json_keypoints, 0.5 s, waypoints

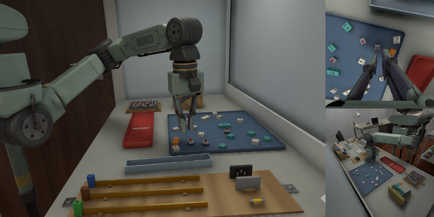R 657 12 58, 0 1 -100, -99 -14 0, 11. Base. Camera 561 -579 288, 5 96 -29, 100 -7 -6
{"arm": {"points": [657.2, 11.3, 177.8, 672.1, 14.5, 57.8, 641.6, 10.3, 57.8]}, "base": [0.0, 0.0, 0.000]}

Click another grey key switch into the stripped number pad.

{"arm": {"points": [660.5, 2.4, 172.5, 676.3, 4.3, 52.6, 645.6, 1.0, 52.5]}, "base": [-0.2, 0.0, 0.000]}
